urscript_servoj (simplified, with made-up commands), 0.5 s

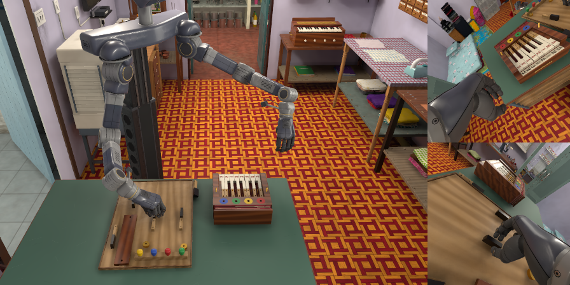R joints 76 23 -47 71 57 -79 -80, 436 -371 857, 5 5 -100, 72 69 7, 20, tips 15 29 124, 24 64 125, 7 64 125, -10 41 66, -22 39 59. L joints 26 67 -62 41 78 -69 -44, 647 198 991, -13 5 -99, -64 76 12, 20, tips 15 -29 124, 21 -64 125, 4 -64 126, -12 -65 122, -28 -67 109. Torso joints 709. Base. Camera 1282 -954 1890, -55 62 -56, 75 67 0
right: servoj([1.3219, 0.4083, -0.8238, 1.2461, 1.0001, -1.3711, -1.4022])
right: rq_move(203)
right: set_thumb([0.015, 0.029, 0.124])
right: set_index([0.024, 0.064, 0.125])
right: set_middle([0.007, 0.064, 0.125])
right: set_ring([-0.010, 0.041, 0.066])
right: set_little([-0.022, 0.039, 0.059])
left: servoj([0.4614, 1.1693, -1.0896, 0.7107, 1.3654, -1.2058, -0.7716])
left: rq_move(202)
left: set_thumb([0.015, -0.029, 0.124])
left: set_index([0.021, -0.064, 0.125])
left: set_middle([0.004, -0.064, 0.126])
left: set_ring([-0.012, -0.065, 0.122])
left: set_little([-0.028, -0.067, 0.109])
set_torso([0.709])
set_base([0.000, 0.000, 0.0000])

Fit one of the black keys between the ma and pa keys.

right: servoj([1.3218, 0.4074, -0.8238, 1.2459, 0.9997, -1.3707, -1.4031])
right: rq_move(239)
right: set_thumb([0.015, 0.037, 0.125])
right: set_index([0.024, 0.056, 0.126])
right: set_middle([0.007, 0.056, 0.126])
right: set_little([-0.021, 0.039, 0.060])
left: servoj([0.4607, 1.1697, -1.0894, 0.7093, 1.3658, -1.2066, -0.7719])
left: rq_move(203)
left: set_thumb([0.015, -0.030, 0.125])
left: set_middle([0.004, -0.065, 0.125])
